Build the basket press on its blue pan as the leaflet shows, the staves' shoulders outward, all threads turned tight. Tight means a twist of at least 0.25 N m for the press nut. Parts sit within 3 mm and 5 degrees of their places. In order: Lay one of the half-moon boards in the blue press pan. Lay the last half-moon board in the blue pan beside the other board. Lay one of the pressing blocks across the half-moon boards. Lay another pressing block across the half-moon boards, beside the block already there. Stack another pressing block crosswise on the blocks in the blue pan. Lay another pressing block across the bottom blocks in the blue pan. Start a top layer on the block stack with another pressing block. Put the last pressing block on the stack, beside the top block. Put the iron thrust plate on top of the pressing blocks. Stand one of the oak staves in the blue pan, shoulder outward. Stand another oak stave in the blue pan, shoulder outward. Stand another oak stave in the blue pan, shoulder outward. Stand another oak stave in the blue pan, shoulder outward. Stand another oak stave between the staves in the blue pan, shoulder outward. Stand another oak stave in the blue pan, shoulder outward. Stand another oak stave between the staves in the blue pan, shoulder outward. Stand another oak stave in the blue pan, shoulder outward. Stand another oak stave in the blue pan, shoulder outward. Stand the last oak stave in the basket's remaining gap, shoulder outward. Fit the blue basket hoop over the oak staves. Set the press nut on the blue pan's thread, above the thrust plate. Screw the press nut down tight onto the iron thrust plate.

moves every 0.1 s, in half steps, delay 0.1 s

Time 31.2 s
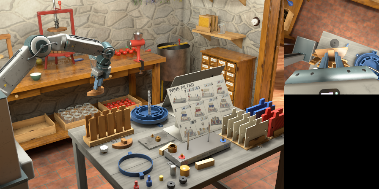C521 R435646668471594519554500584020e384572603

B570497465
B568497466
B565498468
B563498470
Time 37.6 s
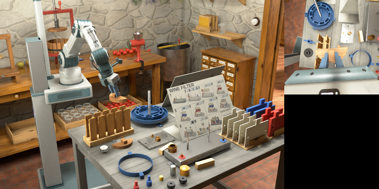C521 R464647639526594524568500427020e416572705

R545488585500554500500
R550488595500562500500
R554488597500566500500
R552488597500568500500
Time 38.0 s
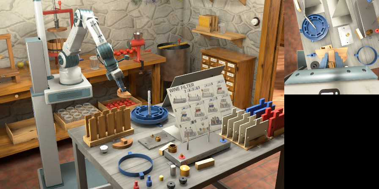C521 R474645656533594512536500407020e417560720

R552488599500568500500
R550488599500568500500
R552490597500566500500
R550490597500566500500
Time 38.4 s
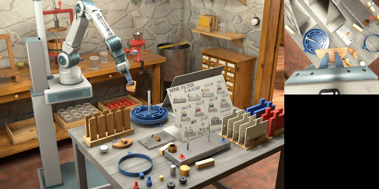C521 R484643675535593496490499401020e417549740

R550490597500568498500
R548488599500568498500
R548494599502568500500
R548500595500566500500e538512596
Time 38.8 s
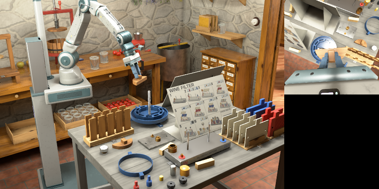C521 R494640695531593480447500415020e418545758

R540518576500554500500
R529532558500540500500
R516538537500528500500
R514532529500520500500
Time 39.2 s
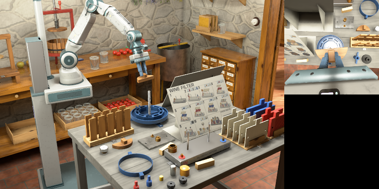C521 R501645709522593471421500439020e425548773

R509520521500512500500
hold
hold
hold
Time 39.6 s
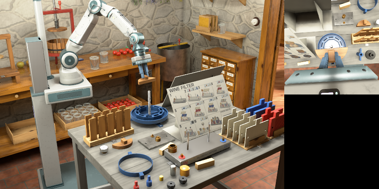C521 R502648712520593469417499445020e429551778

hold
R502526502
R502552504500502500500
R502580504500504500500
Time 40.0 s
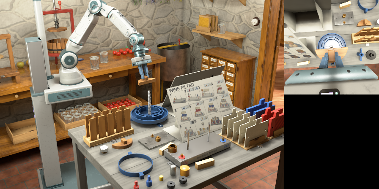C521 R502651713520593470417500445020e430552778

R502592506
R500598502
R500598502
R500596500
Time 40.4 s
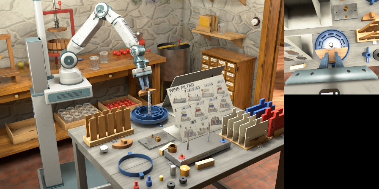C521 R503670713519593469416499446020e438558777

R498594502
R500580500
R500560502
R500532502
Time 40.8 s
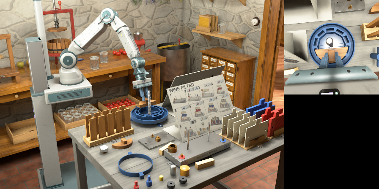C521 R503687713519593469416500446020e447566773

hold
hold
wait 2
R502504494
R505512490
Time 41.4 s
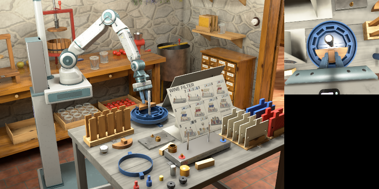C521 R503690714519593469416500446020e449568771

R503518490
R500518496
R500520502
R500522504
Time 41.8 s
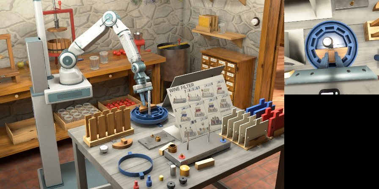C521 R503693712519593469416500446020e451570769

R498522502
R498518502
R500514500
R502512498
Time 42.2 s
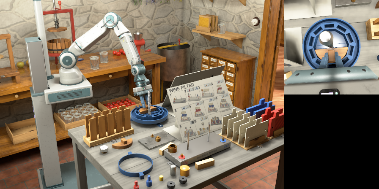C521 R503697713519593469416500446020e453572768

R502508496
R500506498
R500504500
hold
